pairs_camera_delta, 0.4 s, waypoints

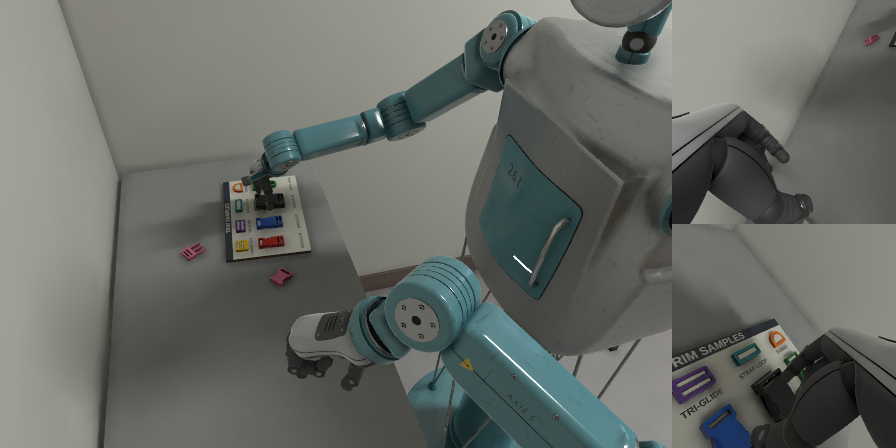R -179 -66 1231, -2 74 67, -47 -60 65, 36, tips 15 12 125, 15 81 125, 6 43 74. L -14 183 601, -2 74 68, 97 19 -18, 25, tips 15 -19 124, 15 -75 126, 7 -43 74. Base. Camera 852, 2 -74 -67

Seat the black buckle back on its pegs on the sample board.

R: position x=-22 y=-15 z=+40 rotation rx=+0.1 ry=+12.5 rz=+11.8 grip=+2 thumb thumb_x=+0 thumb_y=-1 thumb_z=+0 index index_x=+0 index_y=+2 index_z=+0 middle middle_x=+0 middle_y=+0 middle_z=+0 | L: position x=+0 y=+0 z=+0 grip=-1 thumb thumb_x=+0 thumb_y=-1 thumb_z=+0 index index_x=+0 index_y=+0 index_z=+0 middle middle_x=+0 middle_y=+0 middle_z=-1 | base forward=+0 left=+0 turn_left=+0.0
